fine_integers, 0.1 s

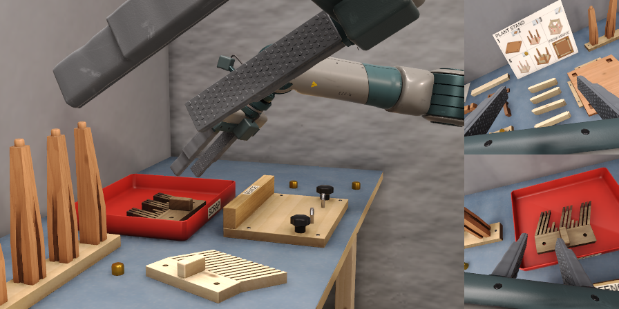R 881 -151 122, 66 14 -74, -5 -97 -24, 52. L 436 508 351, 81 20 -55, 8 -97 -24, 128. Base. Camera 185 825 397, 51 -83 -20, -85 -52 0
88084,-15111,12243,-27465,1968,-10209,5186,43623,50783,35062,-25607,647,-13297,12800,0,0,0

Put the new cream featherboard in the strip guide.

83781,-9192,11981,-26951,8228,-6633,5329,43640,50797,35041,-25601,657,-13309,12800,-13,-1,-6
